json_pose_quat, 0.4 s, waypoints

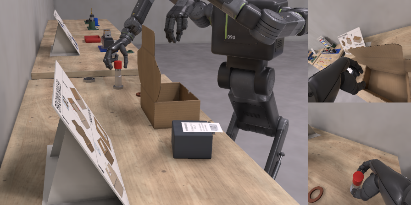R 318 -486 105, 27 37 -89, 81 -58 0, 52, tips 15 13 124, 24 80 125, 6 80 125, -10 40 66, -21 39 60. L 496 -73 292, 0 0 -100, -100 0 0, 22, tips 15 -28 124, 24 -65 125, 6 -65 125, -10 -40 66, -22 -39 60. Base. Camera 1673 645 495, -79 -54 -31, -57 82 1
{"right": {"position": [0.318, -0.486, 0.105], "rotation": [0.107, -0.863, -0.445, -0.213], "gripper": 0.052, "thumb": [0.015, 0.013, 0.124], "index": [0.024, 0.080, 0.125], "middle": [0.006, 0.080, 0.125], "ring": [-0.010, 0.040, 0.066], "little": [-0.021, 0.039, 0.060]}, "left": {"position": [0.496, -0.073, 0.292], "rotation": [0.000, -0.707, 0.707, 0.002], "gripper": 0.022, "thumb": [0.015, -0.028, 0.124], "index": [0.024, -0.065, 0.125], "middle": [0.006, -0.065, 0.125], "ring": [-0.010, -0.040, 0.066], "little": [-0.022, -0.039, 0.060]}, "base": [0.000, 0.000, 0.000]}

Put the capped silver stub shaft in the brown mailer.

{"right": {"position": [0.317, -0.487, 0.082], "rotation": [0.171, -0.832, -0.377, -0.371], "thumb": [0.015, 0.014, 0.124], "middle": [0.006, 0.081, 0.125]}, "left": {"index": [0.024, -0.066, 0.125], "middle": [0.007, -0.065, 0.125]}}
